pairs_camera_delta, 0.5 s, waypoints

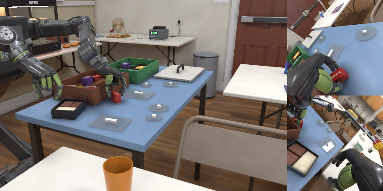R -325 -1 896, 5 95 32, 99 0 -15, 39, tips 15 20 124, 23 74 125, 6 74 125, -10 40 66, -21 39 59. L -122 -9 1146, 1 94 34, -82 20 -53, 37, tips 15 -21 124, 24 -73 125, 6 -73 125, -10 -40 66, -22 -39 60. Base. Camera 417, -1 -94 -34

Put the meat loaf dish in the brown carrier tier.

R: position x=+0 y=+0 z=+0 grip=+48 thumb thumb_x=+0 thumb_y=-27 thumb_z=+1 index index_x=+0 index_y=+30 index_z=+0 middle middle_x=+0 middle_y=+30 middle_z=+1 ring ring_x=+0 ring_y=+0 ring_z=+0 little little_x=+0 little_y=+0 little_z=+0 | L: position x=+0 y=+0 z=+0 rotation rx=-0.1 ry=+0.1 rz=+0.0 grip=-11 thumb thumb_x=+0 thumb_y=-6 thumb_z=+0 index index_x=+0 index_y=+5 index_z=+0 middle middle_x=+0 middle_y=+5 middle_z=+0 ring ring_x=+0 ring_y=+0 ring_z=+0 little little_x=+0 little_y=+0 little_z=+1 | base forward=+0 left=+0 turn_left=+0.0
